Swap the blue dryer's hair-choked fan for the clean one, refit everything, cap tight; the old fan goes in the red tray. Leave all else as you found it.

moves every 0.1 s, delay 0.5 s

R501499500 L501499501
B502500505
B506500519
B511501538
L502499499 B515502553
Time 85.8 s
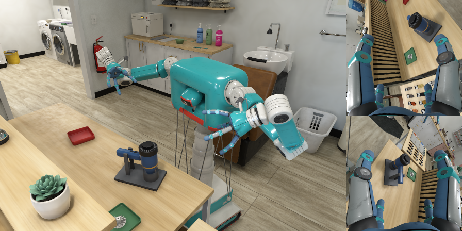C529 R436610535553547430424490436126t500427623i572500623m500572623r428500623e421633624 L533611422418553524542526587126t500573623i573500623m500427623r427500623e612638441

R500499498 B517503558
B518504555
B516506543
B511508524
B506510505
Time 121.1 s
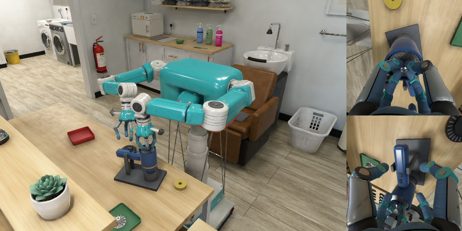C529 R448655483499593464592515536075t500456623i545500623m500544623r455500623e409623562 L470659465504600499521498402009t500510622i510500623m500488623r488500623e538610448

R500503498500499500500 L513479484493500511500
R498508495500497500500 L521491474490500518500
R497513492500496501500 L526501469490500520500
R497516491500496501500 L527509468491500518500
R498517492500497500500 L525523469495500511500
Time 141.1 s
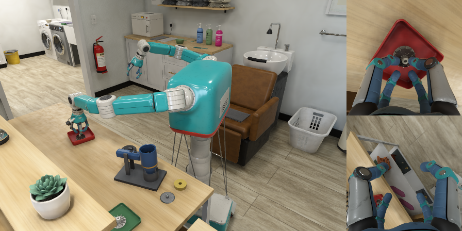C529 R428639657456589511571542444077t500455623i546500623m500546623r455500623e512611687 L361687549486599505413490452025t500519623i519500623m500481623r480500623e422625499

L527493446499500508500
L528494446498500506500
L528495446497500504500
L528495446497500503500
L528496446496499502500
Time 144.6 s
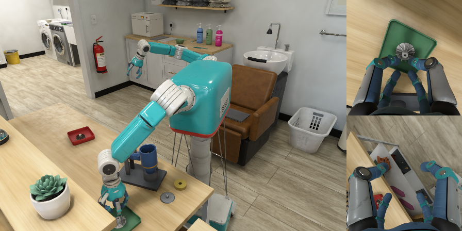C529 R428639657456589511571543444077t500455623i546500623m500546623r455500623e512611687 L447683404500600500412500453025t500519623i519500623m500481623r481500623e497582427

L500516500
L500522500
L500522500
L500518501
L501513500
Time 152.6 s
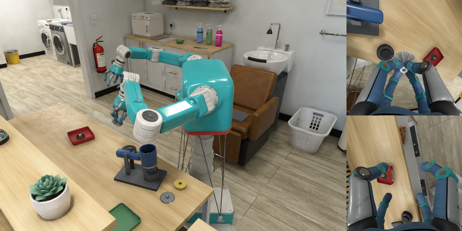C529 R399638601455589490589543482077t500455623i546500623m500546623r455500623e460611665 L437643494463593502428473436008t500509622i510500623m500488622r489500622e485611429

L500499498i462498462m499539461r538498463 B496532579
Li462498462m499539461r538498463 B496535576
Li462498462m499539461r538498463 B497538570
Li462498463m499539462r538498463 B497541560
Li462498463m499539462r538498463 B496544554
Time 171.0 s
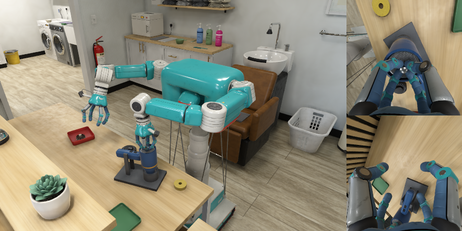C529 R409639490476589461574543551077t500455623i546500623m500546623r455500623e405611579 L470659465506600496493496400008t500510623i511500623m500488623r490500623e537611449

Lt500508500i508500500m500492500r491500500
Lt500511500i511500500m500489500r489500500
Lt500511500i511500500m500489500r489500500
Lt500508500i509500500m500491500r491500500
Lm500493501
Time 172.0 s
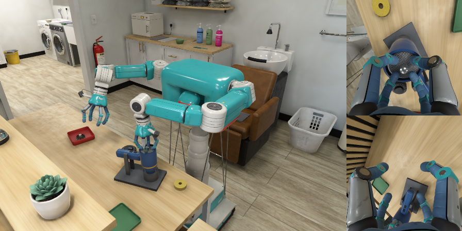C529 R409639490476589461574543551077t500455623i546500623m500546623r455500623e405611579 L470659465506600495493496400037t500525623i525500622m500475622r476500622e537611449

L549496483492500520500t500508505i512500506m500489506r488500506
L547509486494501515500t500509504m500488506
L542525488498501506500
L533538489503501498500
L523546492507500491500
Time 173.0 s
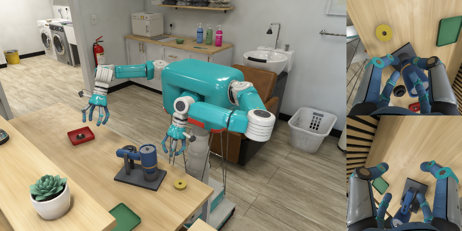C529 R409639490476589461574543552077t500455623i546500623m500546623r455500623e405611579 L500664455478596485495484401030t500522623i522500623m500479623r479500623e578616434

L502506500
hold
hold
Rt500495500i504500500m500504500r496500500 L500502501t500504500i504500500m500495500r495500500
Rt500487500i512500500m500512500r488500500 L500507500t500513500i513500500m500487500r487500500
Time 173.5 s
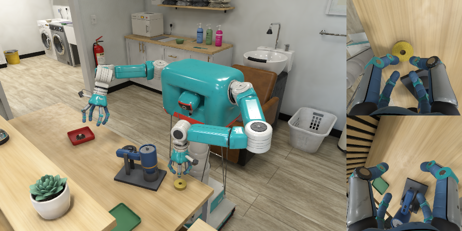C529 R409639490476589461574543551077t500455623i546500623m500546623r455500623e405611579 L507686453500600499494499400030t500522623i522500623m500479623r479500623e576626434

Rt500488500r488500500 L501511500t500520500i520500500m500479500r479500500
L501513501500500501500t500520500i520500500m500480500r480500500
L500515501
L500515501t500506500
L500512501
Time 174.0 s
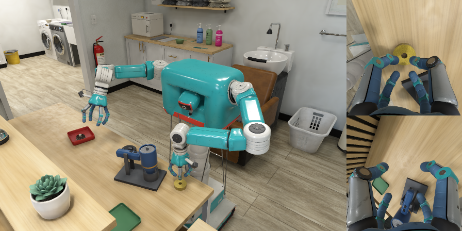C529 R409639490476589461574543551081t500452623i548500623m500547623r453500623e405611579 L507688453501600500493500400034t500524623i523500623m500477623r477500623e576627435

L500509500
L501507501
L501505501i501500500
hold
hold
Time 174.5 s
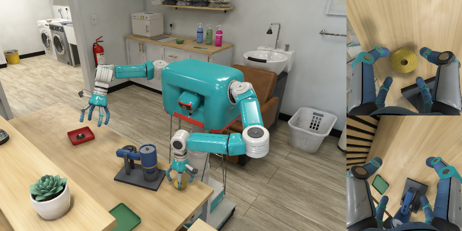C529 R409639490476589461574543551101t500442623i557500623m500557623r443500623e405611579 L507696453500600500493500400076t500545623i544500623m500456623r456500623e576631435

hold
Lt500492500i492500500m500508500r508500500
Lt500488500i488500500m500512500r512500500
Lt500488500i488500500m500512500r512500500
Lt500488500i488500500m500512500r512500500
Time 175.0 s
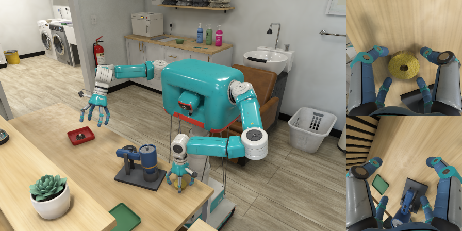C529 R409639490476589461574543552101t500442623i558500623m500557623r443500623e405611579 L507700453500600500493500400077t500546623i545500623m500455623r455500623e575633436

Lt500496499i495500499m500505499r505500499
Lt500494498i491500497m500509497r509500497
Lt500491496i486500495m500514495r514500495
Lr513500496
R506498505501497501500 L501492500
R515498512502491503500 L501478500t500491498m500513497
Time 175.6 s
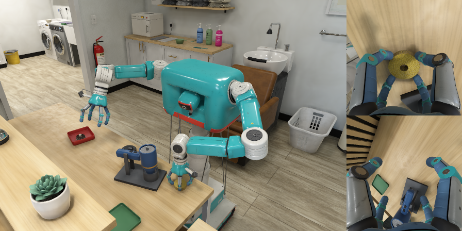C529 R409639490476589461574543551101t500442623i558500623m500557623r443500623e405611579 L507700453500600500493500400053t500533624i534500624m500466624r467500624e575633436

R526500521503485505500 L499463501499500502500
R535503529505479507500 L496451503497500506500
R537511530508477506500 L492444505494500510500e507470496
R533525527511479503500 L489441506491500514500
R527538522513483500500 L485442507490500515500
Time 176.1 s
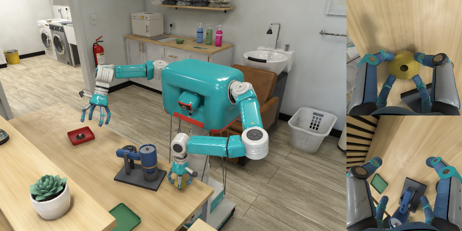C529 R412639492477589461570543557101t500442623i558500623m500557623r443500623e404611581 L507696453500600500493500400051t500532622i533500623m500467623r468500623e576631435

R521544517514486498500 L480444509492500513500
R516547512514489496500 L471451512495500506500
R513548510514492494500 L460463515500500497500
R511547509514493494500 L454477517504500488500
R510545508513493494500 L453489517507500482500
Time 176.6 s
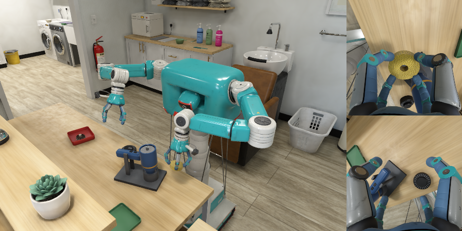C529 R428647506482592466542539582101t500442623i558500623m500557623r442500623e403612586 L502669455482598488495487401051t500532623i533500623m500467623r468500623e578619434

R509539507510494495500 L459497516508499482500
R507529506507495496500 L469499513506499486500
R505517504505497497500 L481499508504500491500
R503506501 L492498503502500496500
R501500500
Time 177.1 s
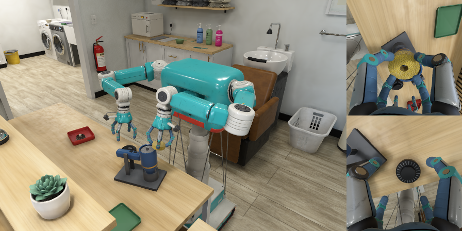C529 R436677513496600492526509596101t500442623i558500623m500557623r442500623e405626582 L479649462490599489494488401051t500532623i533500623m500467623r468500623e550607441

hold
hold
R500504501 L501505501499500501500
R500510501 L502511501
R500515502500500501500 L502512500
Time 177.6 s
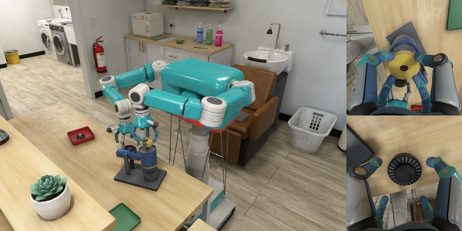C529 R438686515500600500521500598101t500442623i558500623m500557623r442500623e406631580 L470649466506600496493496400051t500532623i533500623m500467623r468500623e536606450

R500518501 L502510499
R501517501 L502509500
R501515501 L501509501
R500511501 L501506501
R500508500
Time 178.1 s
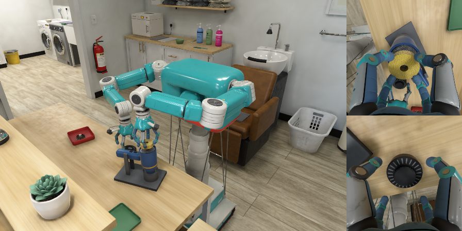C529 R438690515500600500521500598101t500442623i558500623m500557623r442500623e406633581 L470653466505600495493495400051t500532623i533500623m500467623r468500623e536608449

hold
R501500501
hold
hold
Rt500505500i497500500m500496500r504500500 Lt500493498i491500498m500510497r509500498
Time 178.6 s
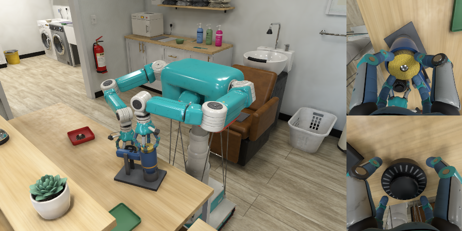C529 R438698515499600500521500598101t500442623i558500623m500557623r442500623e407637581 L470657466505600495493495400051t500532623i533500623m500467623r468500623e537611448

Rt500513500i489500500m500488500r512500500 Lt500498499i497500499m500503499r503500499
Ri489500500 Lt500501500i501500500m500499500r499500500
Ri489500500m500488500r512500500 Lt500502500i502500500m500498500r498500500
Rt500504500i489500500m500489500r511500500 Lt500503500i503500500m500497500r497500500
Rt500499500i491500499m500490499r509500499 Lt500504500i504500500m500496500r496500500
Rt500514498i472500494m500471494r528500494 Lt500507500i506500500m500494500r493500500
Rt500528493i455500483m500455483r545500483
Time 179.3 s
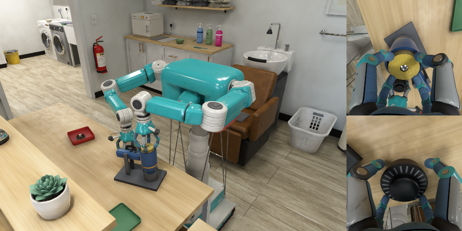C529 R438699515499600500521500598083t500452623i550500623m500549623r451500623e407638581 L470657466505600495493496400053t500533623i534500623m500466623r467500623e537611448

Rt500532491i452500480m500452479r548500479 Li504500500m500496500
hold
R501497500 L500496500
R501485500 L500486501
R501471499i453499480r547499479 L502474501
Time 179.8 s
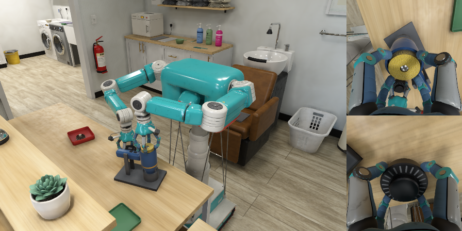C529 R438699515499600500521500598078t500454623i546500623m500545623r455500623e407637581 L470658466505600495493495400064t500539623i538500623m500462623r462500623e537611448

R504459495496499501500 L513469497499500501500
R509451489492497502500 L526470492497500503500e527474486
R515448481489495503500 L541480486495500504500e542476479
R518449475486495504500 L552489482495500505500
R520450472484494505500 L556494480495500505500
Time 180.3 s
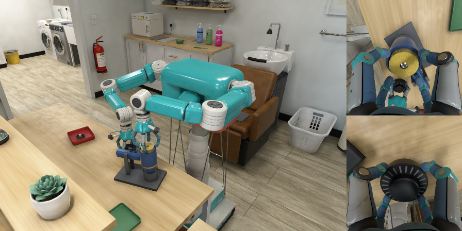C529 R438693515499600500521500598076t500455623i545500623m500544623r455500623e407634580 L470652466505600495493495400069t500541623i541500623m500459623r459500623e537608449

R521451472485494505500 L555494480495500505500
R521453470488494504500i453499480r547499479 L555493481494501505500
R523458467491493504500i453499480r547499479 L556493481494501505500
R526465462496492502500i453499480r547499479 L556494480495500504500
R528474459502491500500i453498480r547498479 L555494481495500504500
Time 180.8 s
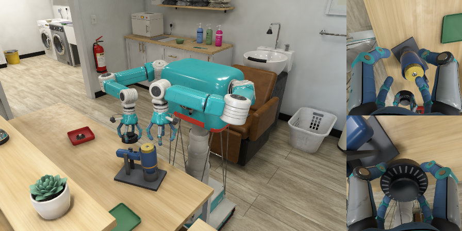C529 R446666503495597477512524596076t500455623i545500623m500544623r455500623e407622575 L493643458497599487494487401069t500541623i541500623m500459623r459500623e561599438

R528484456508490497500i453498480r547498479 L553494482495500505500
R528493457512490496500i453498480r547498479 L549494482495500504500
R522498466511492496500i453498480r547498479 L538495486496500503500
R515499477508495497500i453498480r547498479 L525496492497500502500
R506499489i453498480r547498479 L512497497
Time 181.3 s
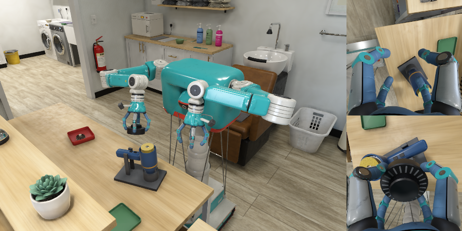C529 R460645484495594465497535594076t500455623i545500623m500544623r455500623e417611557 L524640448487596476495476403069t500541623i541500623m500459623r459500623e598597438

Ri453498480r547498479 L504498499
Ri453498480r547498479
R500498501i453498480r547498479
R501500501i453498480r547498479
R500507501500500500500i453497480r547498479
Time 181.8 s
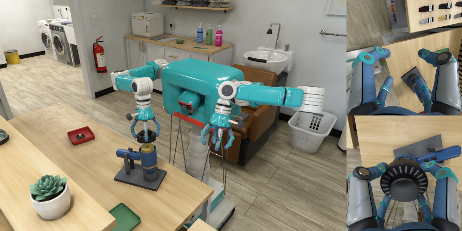C529 R471644469504598482486519597076t500455623i545500623m500544623r455500623e433608541 L541638442482594470496469405069t500541623i541500623m500459623r459500623e621594447

R499516502i453497480r547497479
R500520502i453497480r547497479
R501518501i453497480r547497479
R502513500i453497480r547497479
R501507499i453497480r547497479
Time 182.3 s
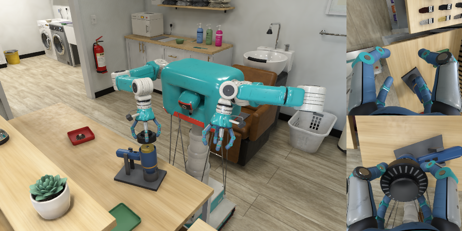C529 R471646468504598481486519597076t500455623i545500623m500544623r455500623e434609540 L542638441482594470496469405069t500541623i541500623m500459623r459500623e622593448

R500502498i453497480r547497479
R500500496501500500500t500530492i453497480r547497479
R500500495505500500500i453497480r547497479
R501501497509500499500i453497480r547497479
R501501498509499499500i453497480r547497479
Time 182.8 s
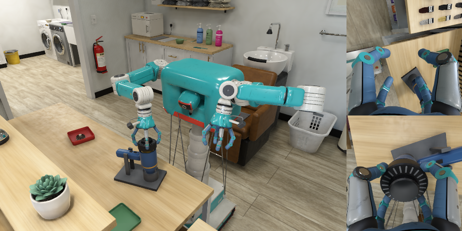C529 R471655468504598481486519597076t500455623i545500623m500544623r455500623e433614540 L541638441482594470496469405069t500541623i541500623m500459623r459500623e622593448

R501501500507499500500i453496480r547497479
R501502501503500500500i453496480r547496479
R500502501i453496480r547496479
R500501501i453496480r547496479
Ri453496480m500454480r547496479
